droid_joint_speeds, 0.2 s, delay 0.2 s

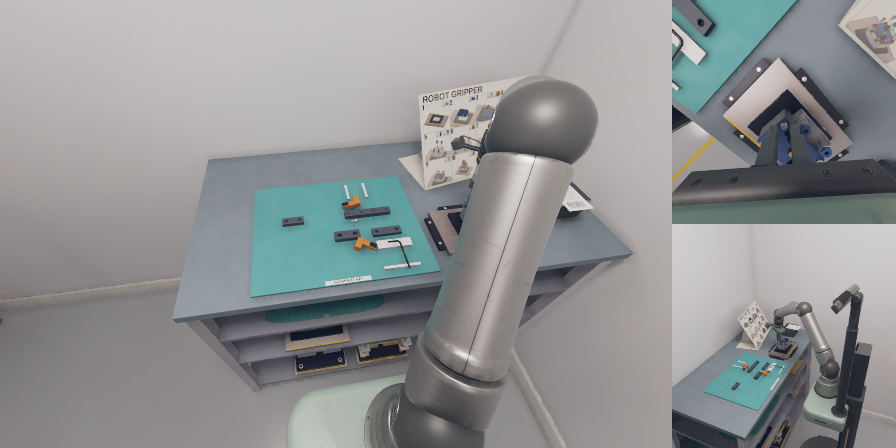R joints 28 35 -8 87 5 59 -90, 516 -318 116, 0 0 -100, 79 -61 0, 15. Torso joints 531. Base. Head -9 49. Camera 10 138 659, 65 -10 -75, -15 -99 0

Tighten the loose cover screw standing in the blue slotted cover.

[0.25, 0.04, 0.36, 0.03, -0.25, -0.08, -1.36, 0.87, 0.000, 0.000, 0.000, 0.00, 0.00, 0.00]
